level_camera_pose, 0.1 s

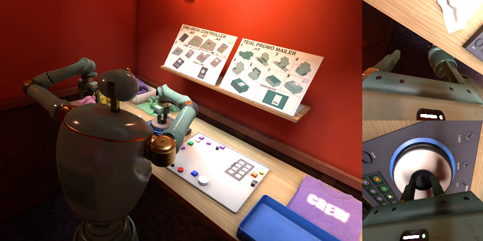R -42 745 1284, 0 100 0, 70 0 71, 37. L -480 627 1255, -1 100 0, 91 1 -42, 110. Base. Camera 826, 5 49 87, 99 -11 0
R490686571500600500570500571037 L380657564499600500591501458110 B500500500

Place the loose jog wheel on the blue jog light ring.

R490687571500600500570500571027
